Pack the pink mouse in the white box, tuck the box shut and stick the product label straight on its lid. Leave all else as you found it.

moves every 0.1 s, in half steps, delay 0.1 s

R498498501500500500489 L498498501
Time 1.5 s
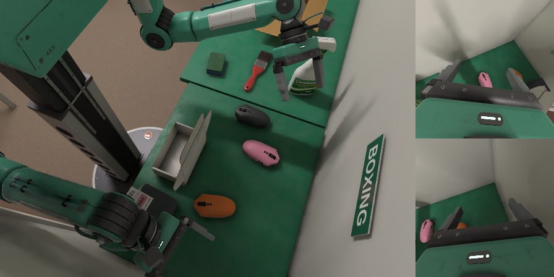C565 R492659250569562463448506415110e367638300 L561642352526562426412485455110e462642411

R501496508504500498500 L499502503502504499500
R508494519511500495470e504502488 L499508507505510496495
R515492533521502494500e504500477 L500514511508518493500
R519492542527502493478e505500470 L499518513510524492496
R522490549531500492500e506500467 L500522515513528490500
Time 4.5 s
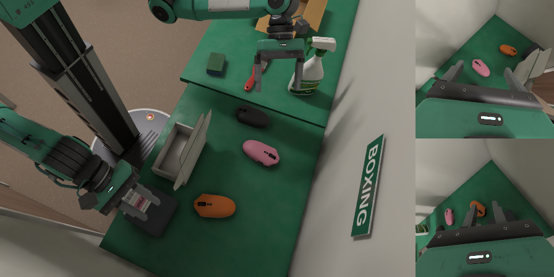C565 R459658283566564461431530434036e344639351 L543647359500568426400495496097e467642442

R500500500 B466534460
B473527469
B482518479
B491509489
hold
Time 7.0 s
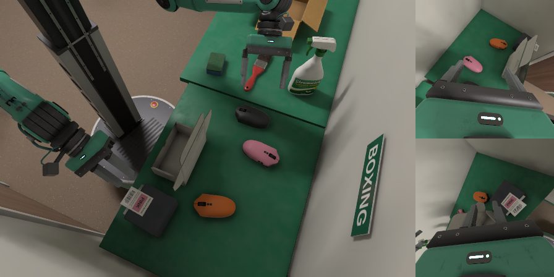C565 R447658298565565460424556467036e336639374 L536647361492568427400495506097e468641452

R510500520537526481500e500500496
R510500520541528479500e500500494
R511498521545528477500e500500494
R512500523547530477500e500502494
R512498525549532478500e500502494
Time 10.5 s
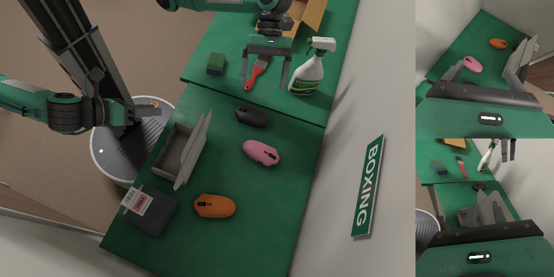C565 R463651344582548532556444439036e335639366 L536647361492568427400495506097e468641452

R499494509519508505500e501502497
R499494507515506505500e501500497
R498496505510504504500
R497498503507502501500
hold
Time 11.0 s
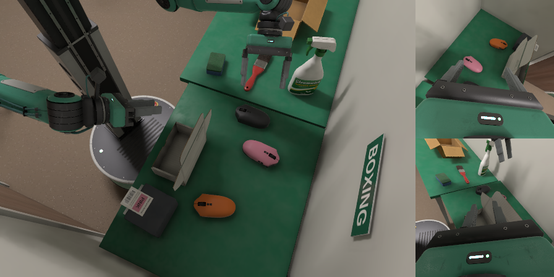C565 R463650346582546534554457428036e335639366 L536647361492568427400495506097e468641452

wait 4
R497498503
hold
hold
R498498501
hold
hold
B500500493
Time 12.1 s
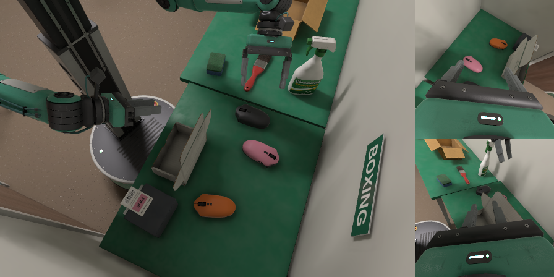C565 R463650346582546534554457428036e335639366 L536647361492568427400495506097e468641452

B500500478
B500500461
B500500448
B500500439
B500500435
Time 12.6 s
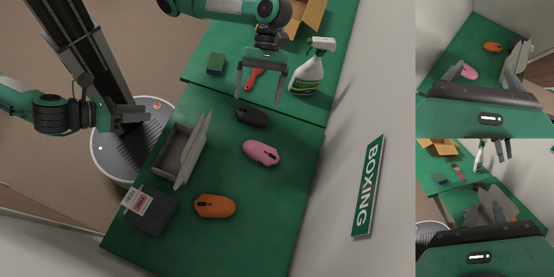C565 R453650338586546524545457422036e327639376 L527647344483568428402495518097e472641441

B500500437
R499498503 B500500446
B500500459
B500500476
hold
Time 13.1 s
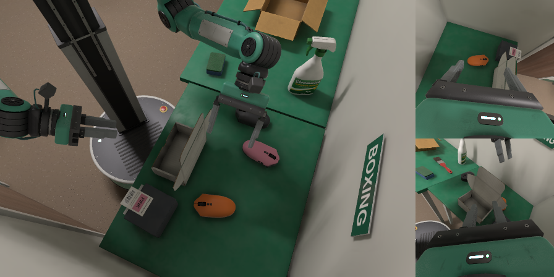C565 R437650329589546508529457415036e321639387 L510647320470568433407495536097e474641428

hold
hold
hold
hold
R507502497501496502500 L504506505500508496500
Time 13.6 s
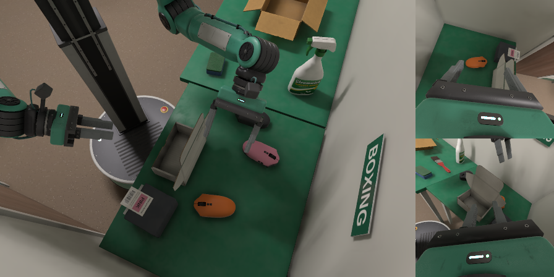C565 R436650328589546506528457414036e320639388 L509647319469568433408495538097e474641426

R516504491502490506500 L510514509503516490500
R523506487503488507500 L517524510503524486500
R524506486502486510500 L520530513504530483500
R528508484502484510500 L521532515506532483500
R534510482505482511500 L522532517506534483500
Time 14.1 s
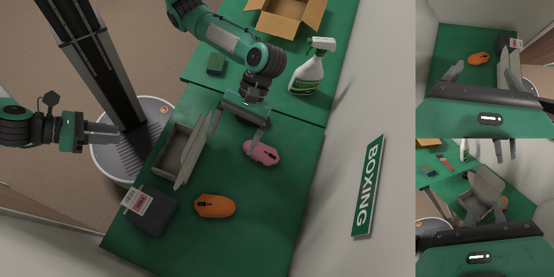C565 R440652325585550514537460416036e325641378 L513652320465572440415502553097e482640428

R535512479505480511500 L522532517505534481500
R536512477503480514500 L522534517505534481500
R536512477503480514500 L524532516505534481500
R535512479505480513497 L524532516505534481500
R535514479505480513500 L524532516503534481500
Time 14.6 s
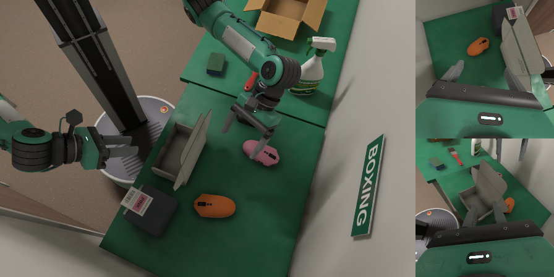C565 R451656319574559533558470424036e340641355 L520662325462582458440513579097e497635428

R534514478503480512500 L524532516503534481500
R531514476503480512500 L524532516506532483500
R531516476505478513500 L524532516505534481500
R531516476505480513500 L524532516505534481500
R531516476503480514500 L526532515505534481500
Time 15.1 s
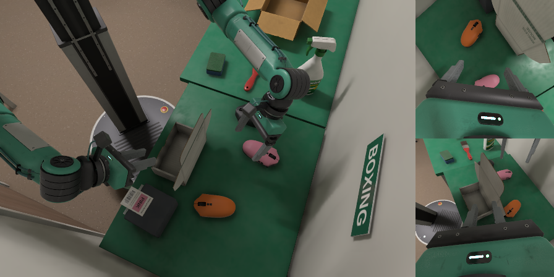C565 R460660313560564547573480434033e352637341 L526671328465589471467517593097e505631428

R529518475503480512500 L526530515505534481500
R529518475503480512500 L526530515505534481500
R527520476503480512500 L528530515505534481500
R525520477505482511500 L526532515505534481500
R520518479505484511500 L528532515505534481500
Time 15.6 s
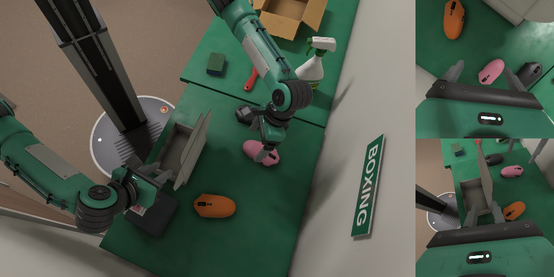C565 R469665306542568559586491449033e369629328 L534680332475596486500515599097e512627426

R516514485501488508500 L525530514505532481500
R512512487500490506500 L525530514505532481500
R506512489500492506500 L525528514503534481500
R502506495502494504500 L527526513503534481500
R500500500500498500500 L525526514506530483500
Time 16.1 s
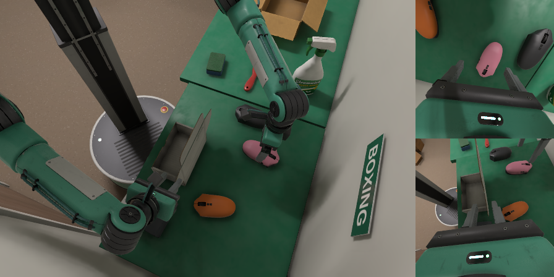C565 R473670302530569566591500459033e382620321 L541689335489599496533508594097e516624425

L519520510503524486500
L513514506503518490500
L506506504502510495500
hold
hold
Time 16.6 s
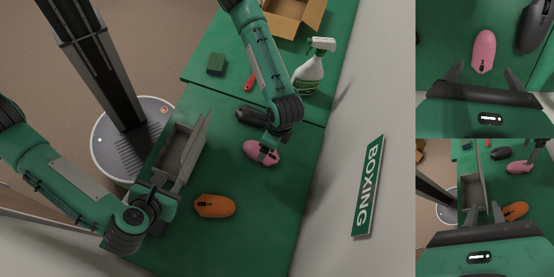C565 R474670301529569566592500460033e383619320 L547694337500600500552500585097e518622424

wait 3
R494498500 L494496500
hold
L494496502
L496496502
hold
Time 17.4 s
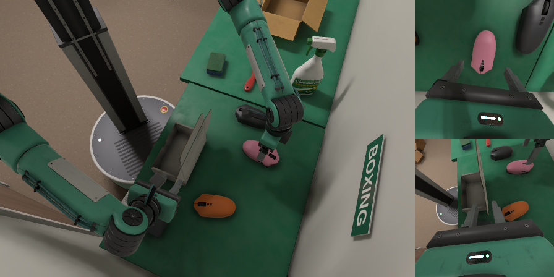C565 R473670301529569566592500460033e383619320 L546694337500600500552500586097e518622425

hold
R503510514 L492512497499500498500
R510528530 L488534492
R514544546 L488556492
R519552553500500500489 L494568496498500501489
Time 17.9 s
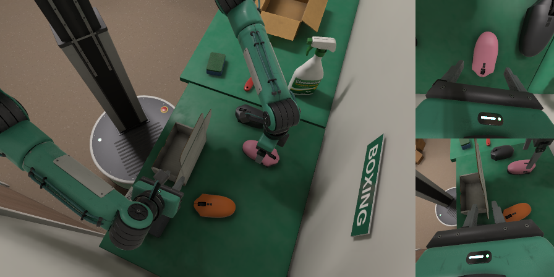C565 R476676307529569566592500460033e384621323 L545701336500600500552500586097e515624422

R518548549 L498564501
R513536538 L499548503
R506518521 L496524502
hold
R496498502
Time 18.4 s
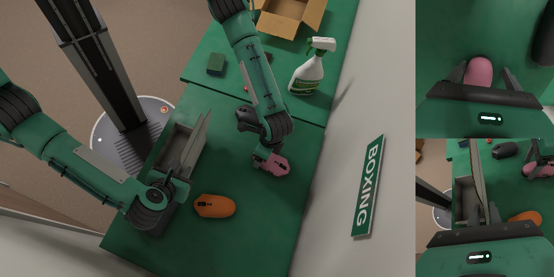C565 R479684315529569566592500460022e388622328 L545712335500600500552501586086e512625418

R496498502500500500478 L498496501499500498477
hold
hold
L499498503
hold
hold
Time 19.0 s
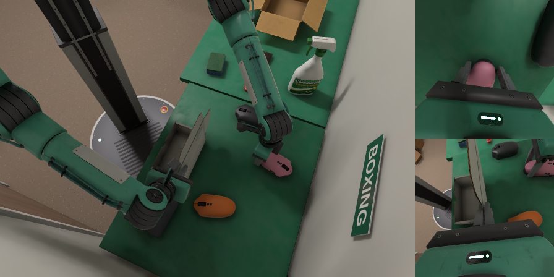C565 R479684315529569566592500460001e388622328 L545712335500600499552501586063e512625418

hold
L500498500500498500521
L503498497500500500532
L509496490500504500500
L515496483500506500500
L523496478500510500500
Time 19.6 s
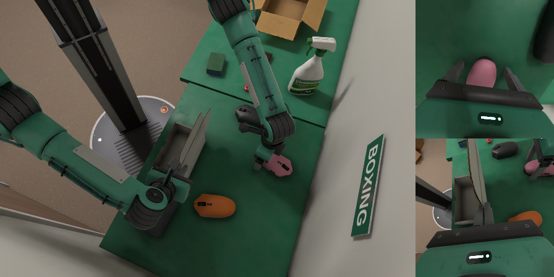C565 R479684315529569566592500460001e388622328 L547712333500600499553501585095e512624415

L531496470500514500500
L534496467499516498500
L531498470501514497500
L517498482502510499500
L504494494500504500500
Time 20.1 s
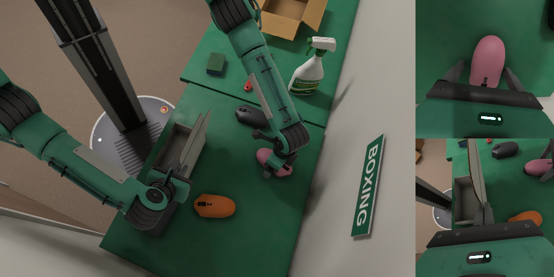C565 R479684315529569566592500460001e388622328 L555713326500600500563500577095e513618401

hold
L497496503499500498468
hold
hold
hold
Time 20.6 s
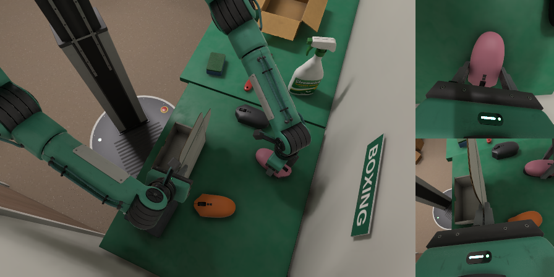C565 R479684315529569566592500460001e388622328 L555712326501600500564500577068e514618401

hold
L496496502500500500493
L496496502500500500504
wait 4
L496478510500490500500
L491458525500482500500
L484448550500474500500e519514583
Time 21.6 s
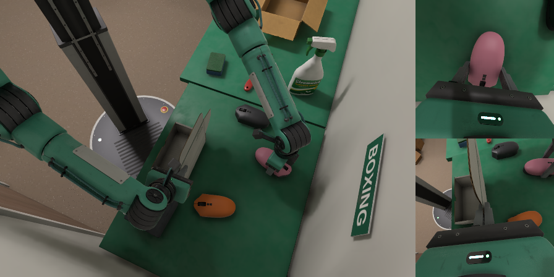C565 R479684315529569566592500460001e388622328 L555708328501600500558500581068e515620407

L473448571498468501500
L464454586499464503500
L457458591501462502500
L453464592501460502500
L449468592500460500500
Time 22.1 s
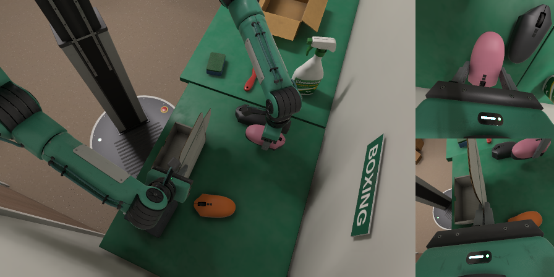C565 R479684315529569566592500460001e388622328 L547698348501600499532501595068e516624432

L444472592500460500500
L439472589501460502500
L432474584501462502500
L426476579503462501500e464498582
L419478572502462499500
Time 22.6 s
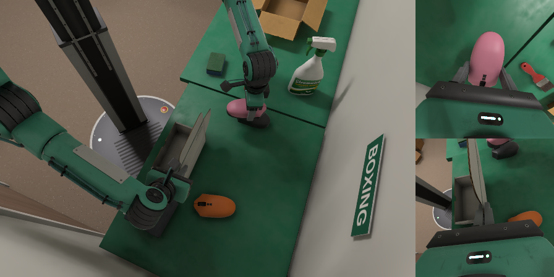C565 R479684315529569566592500460001e388622328 L529690373500600499492501600068e507625464

L413478563500460500500
L403480548500460500500
L398482531501462502500
L392486505501462502500
L394488483500462500500
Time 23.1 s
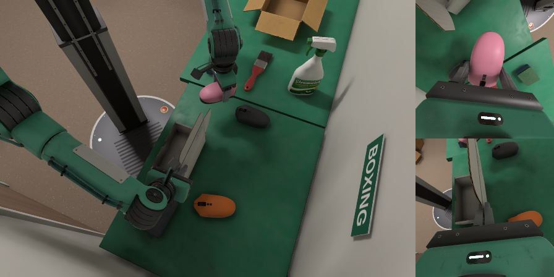C565 R479684315529569566592500460001e388622328 L504686384500600499457501590068e489629476

L401492458502460499500e422544456
L411498439500460500500e428544434
L423502423500462500500e430542418
L435506414500462500500e432536407
L449510406500462500500e440530399
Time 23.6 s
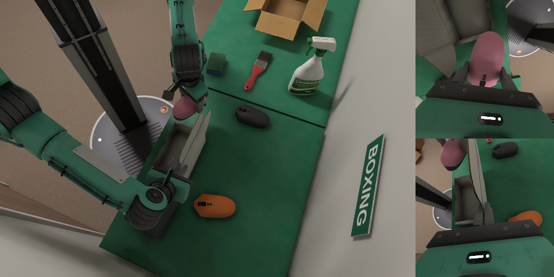C565 R479684315529569566592500460001e388622328 L483686369500600500430500571068e472638464

L458514403498462501500e446522399
L469516409498466501500
L478516418499470498500
L484516435499474498500
L488512453498482501500
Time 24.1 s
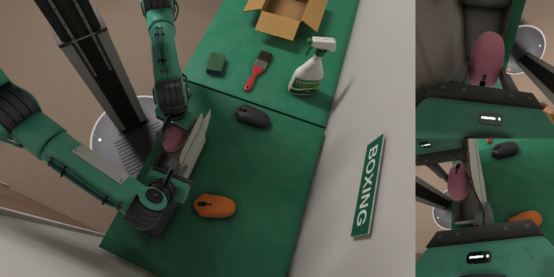C565 R479684315529569566592500460001e388622328 L475691344500600500410500543068e456643435

L493506477498490501500
hold
hold
hold
hold
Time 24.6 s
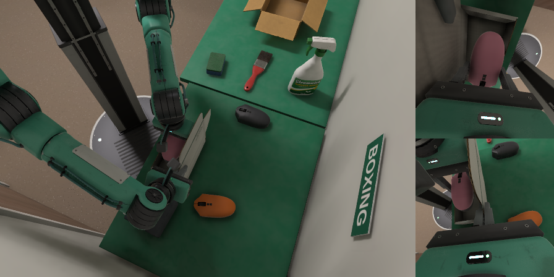C565 R479684315529569566592500460001e388622328 L474692341500600499408500539068e455643432

hold
L500498500
L501498502
L501498502
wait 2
L501522487
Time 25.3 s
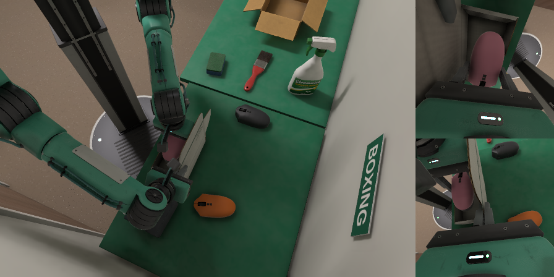C565 R479684315529569566592500460001e388622328 L474692340500600499408500539068e455643432

L502544473e512500471
L502552478500502500500
L502550488
L501550497
L501548502
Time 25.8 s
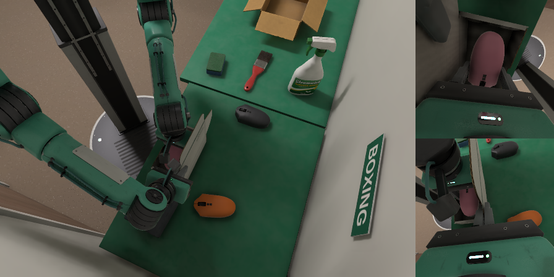C565 R479684314529569566591500459001e388622328 L475704336501600499409501540068e456643428

L499538503
L498526501501498502510
L498512501501500502506
hold
hold
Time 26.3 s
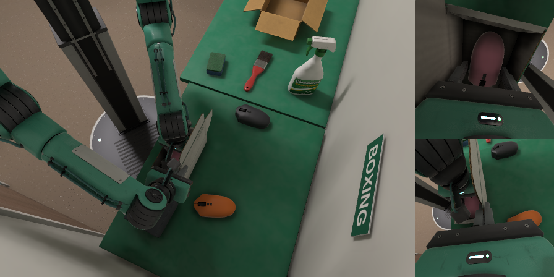C565 R479684315529569566591500459001e388622328 L475712336501600499409501541074e456643427

hold
hold
L496468502e506500500
L495436504e503500507
L494422513493498505500e497500525
L498428527484498509497
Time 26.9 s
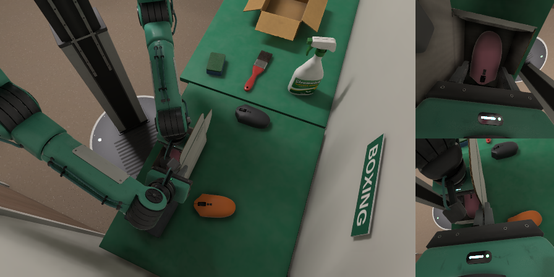C565 R479684315529569566591500460001e388622328 L474703336500600499408501540074e456643430

L506440541475500512500
L514452550468500513494
L518462555465500514500
L523466557464500517496
L527468556464500517500
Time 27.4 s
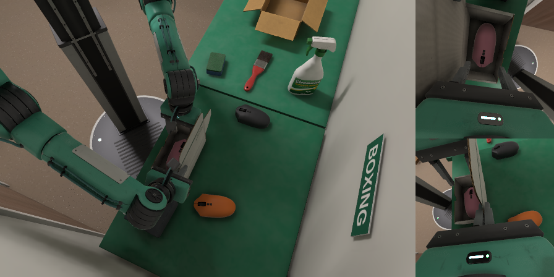C565 R479684315529569566592500460001e388622328 L477690348489595472408501540063e454641455

L527468556464500517495e511476597
L527468556463500515500e512470594
L527466556465500514496
L527464556465500514500
L528466553466500516500
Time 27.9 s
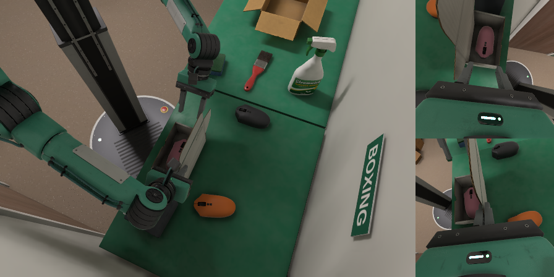C565 R479684315529569566592500460001e388622328 L485681363475579443409501540054e457633480

L535474538473498513500
R498498501 L544482517480498508500
L566490486489500505500
L587496465496500502497
L599498456500500500497
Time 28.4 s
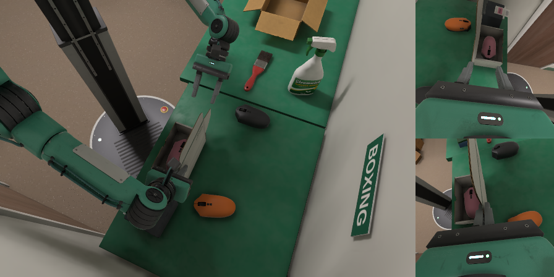C565 R479684315529569566592500460001e388622328 L496676368469564430408500540054e463630485

L594502455
L555512460
L511524469
L478530479
L464530485
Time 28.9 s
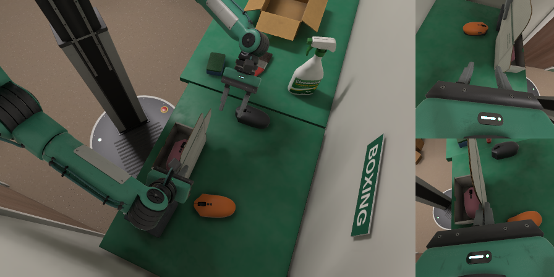C565 R479684315529569566592500460001e388622328 L514680356469564430408500540051e476635471

L454524499
L447514508
L442504502
L442500489
L443498476
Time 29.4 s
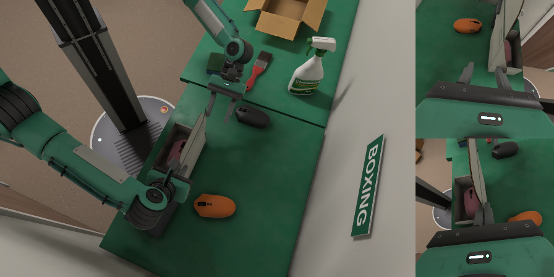C565 R479684315529569566592500460001e388622328 L502684355469564430408500540051e467636472

L452498468
L463498463
L478496461
L491496461
L498498462
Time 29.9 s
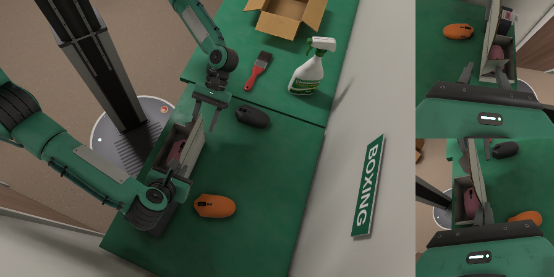C565 R479684315528569566592500460001e388622328 L493684347469564430408500540051e464638467

L499498477
hold
hold
L498498501500500500460
L498498501500500500460
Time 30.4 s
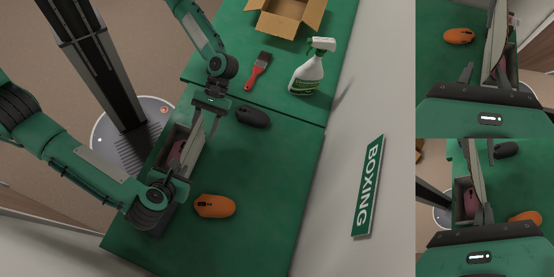C565 R479684315528569566592500460001e388622328 L493684342469564430408500540051e464639462

L498498501499500498461
hold
hold
L502498499500498500500
hold
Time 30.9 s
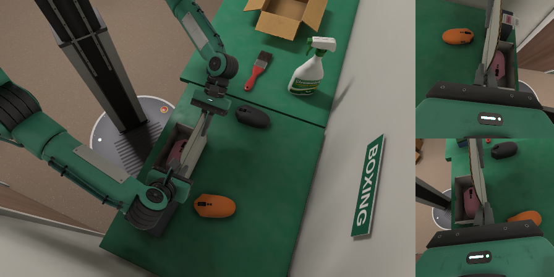C565 R480684315529570566591500459001e388622328 L492684342469564430409501541005e465639463

hold
R496498502500500500500
hold
R496498502
hold
R496498502500498500525
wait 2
